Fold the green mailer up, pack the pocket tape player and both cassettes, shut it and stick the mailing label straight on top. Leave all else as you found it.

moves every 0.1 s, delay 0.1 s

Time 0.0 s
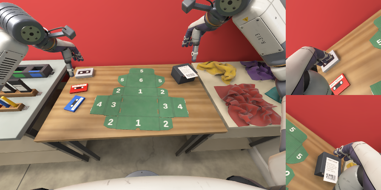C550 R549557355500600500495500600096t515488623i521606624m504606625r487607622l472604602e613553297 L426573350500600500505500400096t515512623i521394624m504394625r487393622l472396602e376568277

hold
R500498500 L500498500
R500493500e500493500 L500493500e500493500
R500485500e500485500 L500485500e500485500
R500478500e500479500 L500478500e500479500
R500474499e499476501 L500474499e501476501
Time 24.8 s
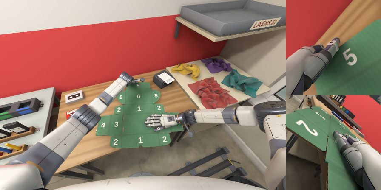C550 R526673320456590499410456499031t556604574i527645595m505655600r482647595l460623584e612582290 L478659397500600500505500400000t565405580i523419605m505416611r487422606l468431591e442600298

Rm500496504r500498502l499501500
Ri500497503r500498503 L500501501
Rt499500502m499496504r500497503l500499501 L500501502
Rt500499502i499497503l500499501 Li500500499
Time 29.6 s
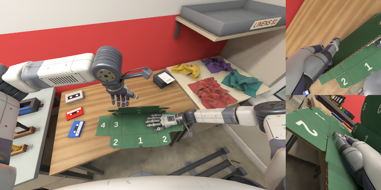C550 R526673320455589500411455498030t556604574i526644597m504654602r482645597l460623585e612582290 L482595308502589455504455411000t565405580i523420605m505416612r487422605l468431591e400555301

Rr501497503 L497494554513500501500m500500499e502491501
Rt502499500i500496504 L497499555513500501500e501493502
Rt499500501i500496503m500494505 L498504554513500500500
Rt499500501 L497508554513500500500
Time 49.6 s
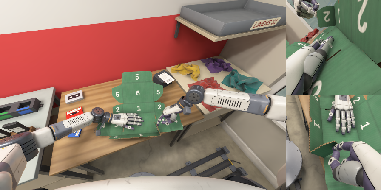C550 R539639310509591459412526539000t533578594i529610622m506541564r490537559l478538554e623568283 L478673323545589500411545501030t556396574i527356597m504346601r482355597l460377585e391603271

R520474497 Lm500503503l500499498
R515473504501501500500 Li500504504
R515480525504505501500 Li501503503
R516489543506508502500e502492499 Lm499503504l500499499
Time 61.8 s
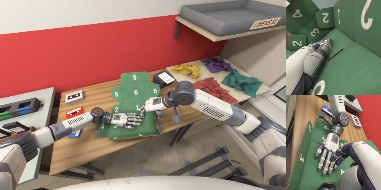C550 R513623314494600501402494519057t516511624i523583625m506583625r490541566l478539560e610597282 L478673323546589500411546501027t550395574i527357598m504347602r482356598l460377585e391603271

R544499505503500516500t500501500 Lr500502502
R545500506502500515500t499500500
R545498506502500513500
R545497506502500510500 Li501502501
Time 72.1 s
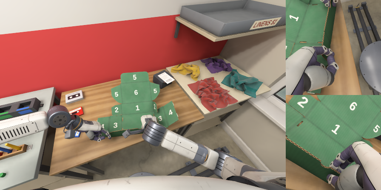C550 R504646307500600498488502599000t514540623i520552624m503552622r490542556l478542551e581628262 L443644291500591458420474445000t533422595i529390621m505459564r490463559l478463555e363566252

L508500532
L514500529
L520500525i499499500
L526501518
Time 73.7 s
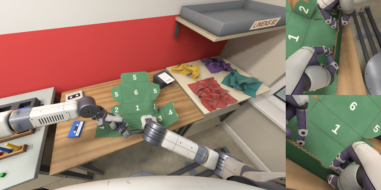C550 R504646307500600498488502599000t514540623i520552624m503552622r490542556l478542551e581628262 L465644302500591459421475445000t533422594i529388620m505459564r490463559l478463555e375575273

L468497514i500502501
L470489504i499501501
L474481497
L481473494
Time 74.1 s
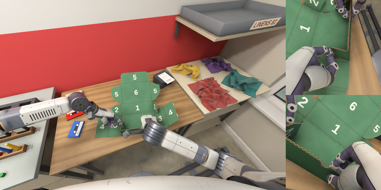C550 R504646307500600498488502599000t514540622i520552624m503552622r490542556l478542551e581628262 L453643308500591459421475445000t533422594i530390621m505459564r490463559l478463555e371571267

L485470497500499500500
L481473513503495500500
L474480530507491500500
L472492541509489500500e496492493
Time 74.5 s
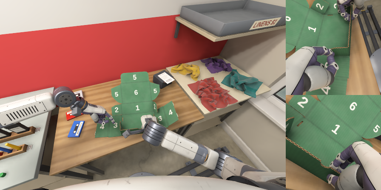C550 R504646308500600498488502599000t514540622i520552624m503552622r490542556l478542551e581628262 L445631308501592461422476442000t533422594i529390622m505459564r490463559l478463555e366565260

L476504545508489501500e501496504
L483519545505490503500
L490530544503491505500
L496537540502492505500
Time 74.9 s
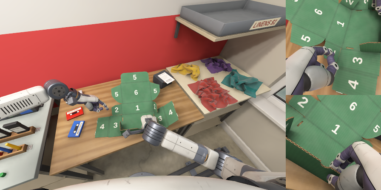C550 R504646308500600498488502599000t514540622i520552624m503552622r490542556l478542551e581628262 L436632326505596471432482429000t533422594i529390622m505459564r490463559l478463555e366564261

L502539536502493504500
L512537523501496503500
L520530508
L517512493
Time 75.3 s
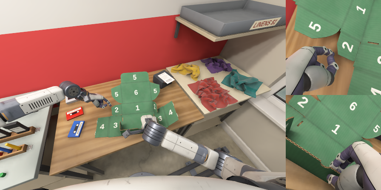C550 R504646307500600498488502599000t514540622i520552624m503552622r490542556l478542551e581628262 L436646339502596473441480422000t533422594i529390622m505459564r490463559l478463555e373571271

L509493482
L507483478
L512483479
L519485484
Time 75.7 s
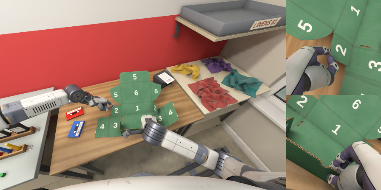C550 R504646308500600498488502599000t514540622i520552624m503552622r490542556l478542551e581628262 L441646334501597474441480422000t533422594i528390621m505459564r490463559l478463555e372571270

L524487489
L528491494e507498513
L531495498
L531500503i503500499
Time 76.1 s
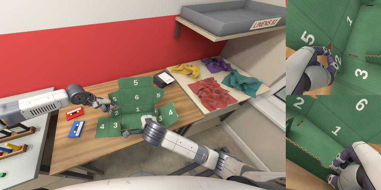C550 R504646307500600498488502599000t514540622i520552624m503552622r490542556l478542551e582628262 L450641328501597474441480422000t533422594i527391622m505459564r490463559l478463555e373570271

L529504506
L519504504i504498498
L510503501i505499499
Li505498499
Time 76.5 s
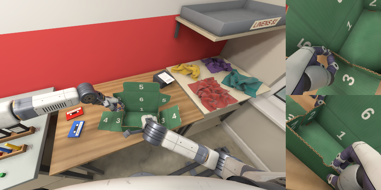C550 R504646308500600498488502599000t514540622i520553624m503551622r490542556l478542551e581628262 L459641330502597474442480421000t533422594i525391621m505459564r490463559l478463555e377572277

Li506498500r500499500
Li506498500
Li506499500
Li505499499
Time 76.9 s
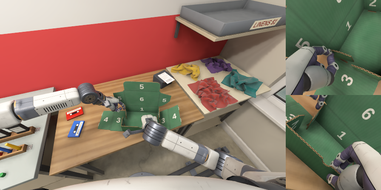C550 R504646308500600498488502599000t514540622i520553624m503551622r490542556l478542551e582628262 L460641330502597474442480421000t533422594i528391621m505459564r490462559l478463555e377572278

hold
Li502499500
hold
Lr500501500
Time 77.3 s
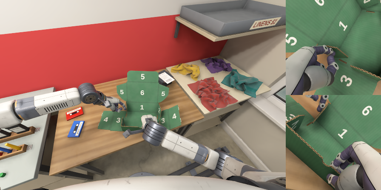C550 R504646308500600498488502599000t514540622i520553624m503551622r490542556l478542551e581628262 L460641329501596474441480422000t533422594i532390621m505459564r490462559l478463555e378572278

hold
Li500499499
L502500509500504500500i499499499
L506499519500510500500
L510500525500512500500i498499500
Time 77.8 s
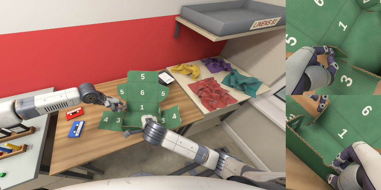C550 R504646308500600498488502599000t514540622i520553624m503551622r490542556l478542551e582628262 L461641330501596474439480423000t533422594i532391621m505459564r490463559l478463555e378572279

L514503523499511500500i498498500
L516507519500508500500i497498500
L517512514
L515516512
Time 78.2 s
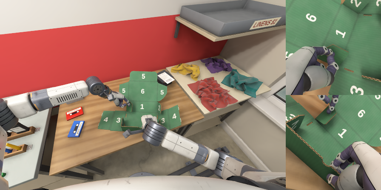C550 R504646308500600498488502599000t514540622i520553624m503550622r490542556l478542551e581628262 L466642339497596474428479433000t533422594i529391622m505459564r490463559l478463555e386574287

L513518511i500498499
L508514509i500498499
hold
L500502502
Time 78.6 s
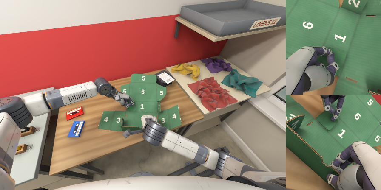C550 R504646308500600498488502599000t514540622i520553624m503550622r490542556l478542551e581628262 L471647343497596474428480434000t533422594i528390621m505459564r490463559l478463555e392578291

Li501499499
L494494497
L486484490e484487491
L477480489
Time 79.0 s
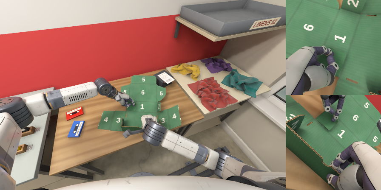C550 R504646308500600498488502599000t514540622i520553624m503550622r490542556l478542551e581628262 L471647342497597474428480434000t533422594i529389621m505459564r490463559l478463555e391577290

L472483491
L469485496499500500500i500501501
L469484502
L474480505
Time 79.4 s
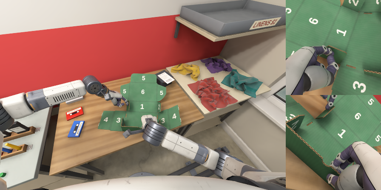C550 R504646308500600498488502599000t514540622i520553624m503550622r490542556l478542551e581628262 L460639339497597474428480434000t533422594i529389621m505459564r490463559l478463555e382572284

L481475506
L486480503498497496500
L488495497497492491500
L487506494496489487500
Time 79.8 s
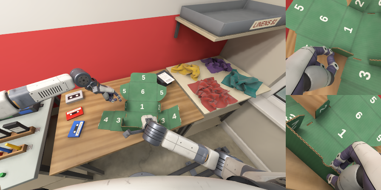C550 R504646308500600498488502599000t514540622i520553624m503550622r490542556l478542551e581628262 L452630340499596474428481433000t533422594i529390621m505459564r490463559l478463555e377568280

L488509493495489485500
L488508493495489485500
L489508493496488486500
L489508493496488486500
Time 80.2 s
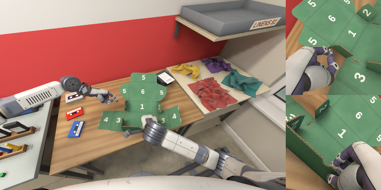C550 R504646308500600498488502599000t514540622i520553624m503550622r490542556l478542551e582628262 L448632337522593469437489423000t533422594i529390621m505459564r490463559l478463555e372571270

L489509493496488486500e490502478
L488509493496488486500
L488508492496489486500
L488509492496489486500
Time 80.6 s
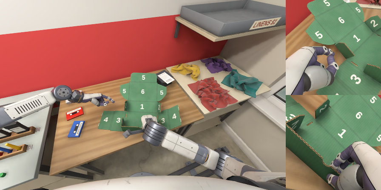C550 R504646308500600498488502599000t514540622i520553624m503550622r490542556l478542551e581628262 L444635333545584470450496414000t533422594i529390621m505459564r490463559l478463555e367572261

L489509492496489486500
L489509492495488485500
L489509492495488486500
L492507495497492490500
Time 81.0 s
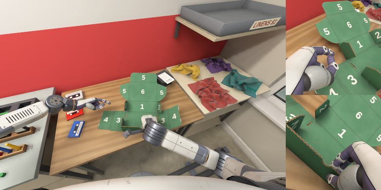C550 R504646308500600498488502599000t514540622i520553624m503550622r490542556l478542551e581628262 L440637330565571474464500407000t533422594i529390621m505459564r490463559l478463555e365575252

hold
L499501501500499499500
hold
hold
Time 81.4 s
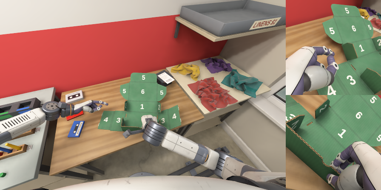C550 R504646308500600498488502599000t514540622i520553624m503550622r490542556l478542551e581628262 L439639328573565478471501404000t533422594i529390621m505459564r490463559l478463555e364576248

hold
Lt501512514i498496498m500500508r500500502
Lt498543530i496489493m500488533r499499521l501502509
Lt491587526i494484489m499454550r497473550l499493535
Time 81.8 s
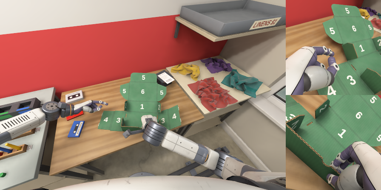C550 R504646308500600498488502599000t514540622i520553624m503550622r490542556l478542551e581628262 L439639328573565478471501404000t533427602i528388620m505460569r490463560l478463555e364576248

Lt487598503i494488491m499418537r495427551l494455550
Lt485570488i496490491m499421512r498414527l490415524
Lt490539482l494421497
Lt496515489m500481493r502473491
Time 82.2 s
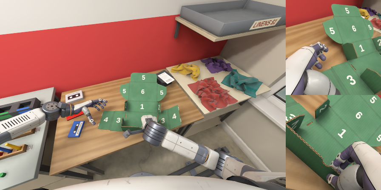C550 R504646308500600498488502599000t514540622i520553624m503550622r490542556l478542551e581628262 L439639328573565478471501404096t520526615i522373609m504380613r486390614l473403604e364576248

Lt497508493m500495497r501486493
Lt499503497l499494493
Lt502501498
L500501502t498500498
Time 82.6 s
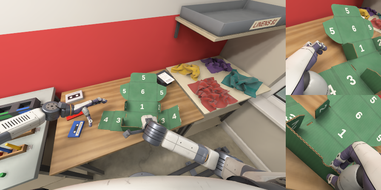C550 R504646308500600498488502599000t514540622i520553624m503550622r490542556l478542551e581628262 L439639328573565478471501404096t517536608i521370607m504370608r488370605l470376585e364576248

L505509513501504500500
L512519528502510500500
L518526539503514500500
L520528541503515500500e536530551
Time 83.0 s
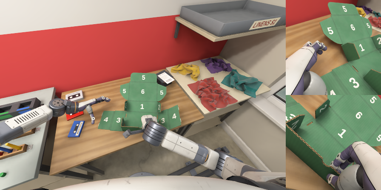C550 R504646308500600498488502599000t514540622i520553624m503550622r490542556l478542551e582628262 L442643335571565473463502407096t515536606i521370607m504370608r488369605l469375583e368581254

L523525536503514500500
L526521529503511501500
L531516517502507501500
L535510506
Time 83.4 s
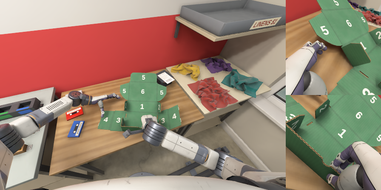C550 R504646307500600498488502599000t514540622i520553624m503550622r490542556l478542551e581628262 L452652348565567463446506416096t515536606i521370607m504370608r488369605l469375583e383592273

L533505496500500500500
L530503490500498499500
L520501484499498498500
L509499478498497496500e488499485
